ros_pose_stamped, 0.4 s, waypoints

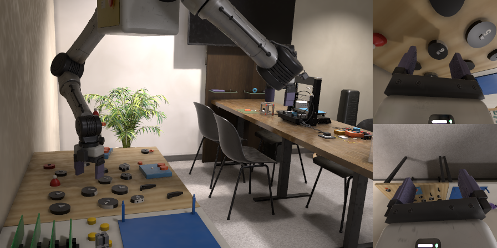R 536 -104 1136, 0 0 -100, 0 -100 0, 94. L -137 96 868, 0 0 -100, 66 -75 0, 74. Base. Camera -377 -1110 1323, 45 87 -22, 89 -45 4
right_pose: {position: {x: 0.5361, y: -0.1036, z: 1.1356}, orientation: {x: 1.000, y: 0.000, z: 0.000, w: 0.000}}
right_gripper: {position: 0.0940}
left_pose: {position: {x: -0.1366, y: 0.0965, z: 0.8677}, orientation: {x: 0.935, y: 0.355, z: -0.002, w: 0.000}}
left_gripper: {position: 0.0739}
base: {forward: 0.0000, left: 0.0000, turn_left: 0.000}

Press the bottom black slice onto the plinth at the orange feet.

right_pose: {position: {x: 0.5361, y: -0.1035, z: 1.1355}, orientation: {x: 1.000, y: 0.000, z: 0.000, w: 0.000}}
left_pose: {position: {x: -0.2521, y: 0.0761, z: 0.8479}, orientation: {x: 0.974, y: 0.225, z: -0.001, w: 0.001}}
base: {forward: 0.0000, left: -0.0001, turn_left: 0.000}
